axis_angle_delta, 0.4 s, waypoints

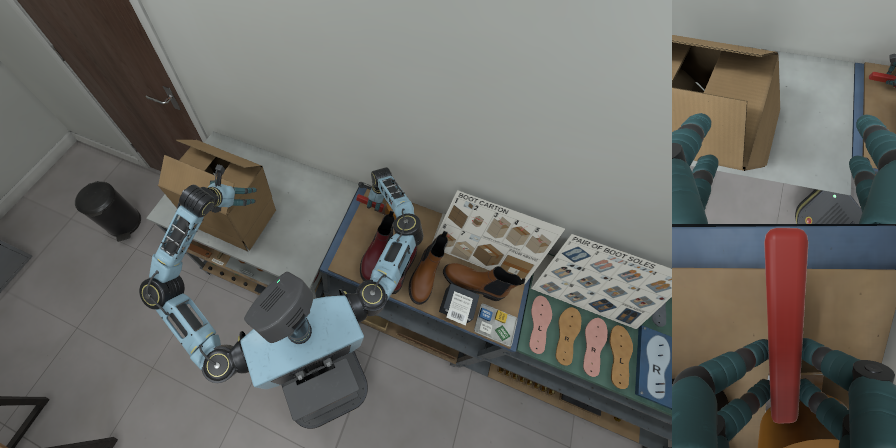R 524 -510 83, 1 1 -100, 68 -73 0, 15, tips 19 -15 129, 19 16 131, -19 16 131, -19 -15 130. L 546 34 508, 50 -39 -77, -61 -79 0, 110, tips 18 63 131, 19 -63 131, -19 -63 131, -19 63 131. Base. Camera -145 -31 1482, 41 -18 -89, -40 -92 0

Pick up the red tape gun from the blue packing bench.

right position: -1.4 0.8 17.9; rotation: -0.31 -0.95 0.04 1.2; gripper: 0.1; thumb: 0.0 2.8 -1.6; index: 0.0 -4.5 -3.4; middle: 0.0 -4.4 -3.5; ring: 0.0 4.4 -3.4
left position: -0.1 0.1 0.0; rotation: -0.57 -0.75 0.33 0.1; gripper: 11.0; index: 0.0 0.0 0.0; middle: 0.0 0.0 0.0; ring: 0.0 0.0 0.0
base: 0.0 0.0 0.0
